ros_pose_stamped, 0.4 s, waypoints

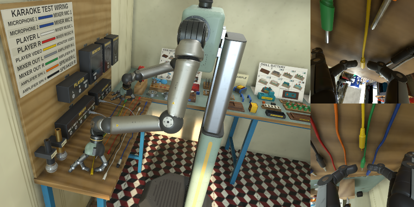R 516 -246 29, 17 -39 -91, 97 24 8, 20, tips 0 -20 129, 23 101 131, 0 18 131, -23 102 129. L 422 450 6, -1 39 -92, -93 -35 -14, 20, tips 0 20 129, 23 -95 136, 0 -18 131, -23 -95 136. Base. Camera 12 1140 821, 17 -86 -48, -97 -24 9
right_pose: {position: {x: 0.5163, y: -0.2463, z: 0.0289}, orientation: {x: 0.608, y: 0.764, z: -0.101, w: 0.192}}
right_gripper: {position: 0.0205}
right_thumb: {thumb_x: 0.0000, thumb_y: -0.0199, thumb_z: 0.1289}
right_index: {index_x: 0.0230, index_y: 0.1006, index_z: 0.1310}
right_middle: {middle_x: 0.0000, middle_y: 0.0183, middle_z: 0.1310}
right_ring: {ring_x: -0.0230, ring_y: 0.1024, ring_z: 0.1294}
left_pose: {position: {x: 0.4220, y: 0.4503, z: 0.0056}, orientation: {x: -0.812, y: 0.549, z: 0.113, w: 0.162}}
left_gripper: {position: 0.0199}
left_thumb: {thumb_x: 0.0000, thumb_y: 0.0197, thumb_z: 0.1289}
left_index: {index_x: 0.0230, index_y: -0.0952, index_z: 0.1356}
left_middle: {middle_x: 0.0000, middle_y: -0.0178, middle_z: 0.1309}
left_ring: {ring_x: -0.0230, ring_y: -0.0946, ring_z: 0.1356}
base: {forward: 0.0000, left: 0.0000, turn_left: 0.000}

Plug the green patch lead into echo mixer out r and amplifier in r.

right_pose: {position: {x: 0.5163, y: -0.2465, z: 0.0289}, orientation: {x: 0.608, y: 0.764, z: -0.101, w: 0.192}}
right_gripper: {position: 0.0206}
right_thumb: {thumb_x: 0.0000, thumb_y: -0.0197, thumb_z: 0.1288}
right_index: {index_x: 0.0230, index_y: 0.1036, index_z: 0.1280}
right_middle: {middle_x: 0.0000, middle_y: 0.0192, middle_z: 0.1309}
right_ring: {ring_x: -0.0230, ring_y: 0.1016, ring_z: 0.1297}
left_pose: {position: {x: 0.4223, y: 0.4501, z: 0.0145}, orientation: {x: -0.812, y: 0.549, z: 0.113, w: 0.162}}
left_gripper: {position: 0.0211}
left_thumb: {thumb_x: 0.0000, thumb_y: 0.0200, thumb_z: 0.1286}
left_index: {index_x: 0.0230, index_y: -0.1013, index_z: 0.1307}
left_middle: {middle_x: 0.0000, middle_y: -0.0184, middle_z: 0.1309}
left_ring: {ring_x: -0.0230, ring_y: -0.1019, ring_z: 0.1297}
base: {forward: 0.0001, left: 0.0000, turn_left: 0.000}
